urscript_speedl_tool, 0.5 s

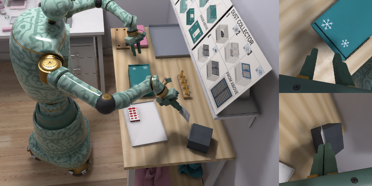R 259 1178 960, 71 68 -18, 66 -73 -17, 0. L 38 1202 1420, 23 94 -26, -74 0 -67, 30. Base. Camera 1348, 3 74 67, 100 -4 0

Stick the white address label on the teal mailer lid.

speedl(in_tool([0.163, -0.121, -0.120, 0.00, 0.18, -0.16]), a=5) # right
rq_move(255) # right
speedl(in_tool([0.000, 0.000, 0.000, 0.00, 0.00, 0.00]), a=5) # left
rq_move(185) # left
set_base([0.000, 0.000, 0.000])
